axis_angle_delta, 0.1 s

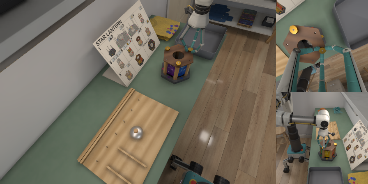R 415 -557 151, 0 1 -100, -87 -50 0, 19, tips 0 -15 199, 16 8 199, -13 8 200. Base. Camera 312 67 706, 33 -41 -85, -86 -51 -8

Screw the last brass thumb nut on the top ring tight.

position: -0.1 -0.1 -0.1; rotation: -0.01 0.01 -1.00 39.0; gripper: 0.4; thumb: 0.0 1.2 -0.4; index: -1.6 -0.5 -0.5; middle: 1.5 -0.9 -0.6
